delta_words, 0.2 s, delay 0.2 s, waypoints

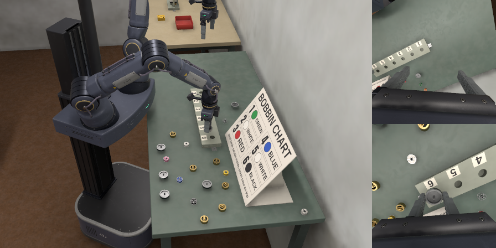R 103 1067 1241, 0 100 0, 27 0 96, 39. L 111 811 1673, 0 100 0, 41 0 91, 110. Base. Camera 1155, 0 65 76, 100 0 0

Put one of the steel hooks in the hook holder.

R right 14 away 66 ccw 11 close 39 L right 0 tipaway 0 B500500499
